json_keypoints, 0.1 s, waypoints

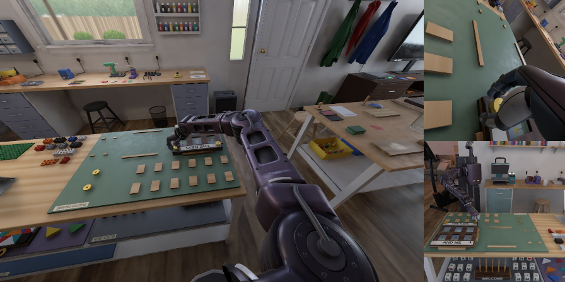R 638 -238 59, 0 0 -100, 93 36 0, 28, tips 13 19 105, 20 59 106, 6 62 106, -8 34 55, -18 33 50. Base. Camera 116 -55 565, 59 -48 -65, -63 -77 0
{"arm": {"points": [638.1, -237.9, 179.0, 615.9, -246.7, 58.9, 661.0, -229.3, 59.1], "thumb": [12.8, 19.3, 104.9], "index": [20.0, 58.8, 105.7], "middle": [5.9, 61.7, 106.0], "ring": [-8.1, 33.7, 55.2], "little": [-17.9, 32.9, 49.6]}, "base": [0.0, 0.0, 0.000]}

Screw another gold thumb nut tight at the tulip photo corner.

{"arm": {"points": [669.2, -263.4, 179.0, 647.9, -272.7, 59.0, 691.0, -253.9, 59.1], "thumb": [13.3, 20.4, 104.6], "index": [19.7, 58.5, 105.1], "middle": [4.8, 58.2, 105.4], "ring": [-8.1, 33.7, 54.8], "little": [-17.7, 32.9, 49.7]}, "base": [0.1, 0.1, 0.000]}
